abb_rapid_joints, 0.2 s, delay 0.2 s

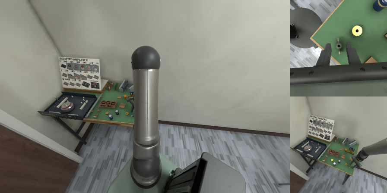R joints 53 28 6 122 22 45 37, 339 -234 44, 8 37 -93, 98 -21 0, 33. Torso joints 475. Camera -19 85 688, 43 -57 -70, -80 -60 0
MoveAbsJ [53.4,27.7,5.9,122.2,21.5,45.5,37.1], vmax, fine, tool0;
g_MoveTo 32.7;
Set_torso [475.0];

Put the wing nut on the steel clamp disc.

MoveAbsJ [53.4,30.9,6.1,122.7,22.4,42.0,35.7], vmax, fine, tool0;
